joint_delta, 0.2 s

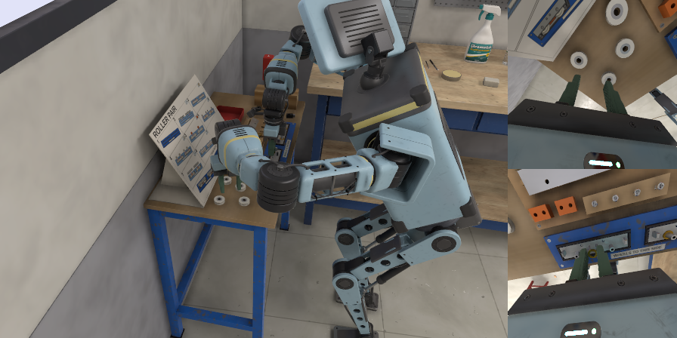R joints 139 19 -109 110 -79 72 -93, 435 -42 60, 0 0 -100, 0 -100 0, 17. L joints 131 42 -101 101 -84 84 -1, 527 205 71, 0 0 -100, -87 -50 0, 44. Torso joints 337. Base. Camera 243 1217 951, 16 -78 -61, -98 -21 1

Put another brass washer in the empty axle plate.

R492458511486499498531496 B500500500
